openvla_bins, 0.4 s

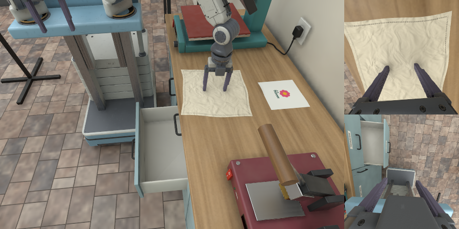R -373 -283 671, 2 62 79, -100 8 -4, 80. L 172 -107 831, 2 62 79, 100 1 -3, 70. Camera 1465, -2 -62 -79

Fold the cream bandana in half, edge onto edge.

128 128 128 128 128 128 255 130 128 128 128 128 128 167
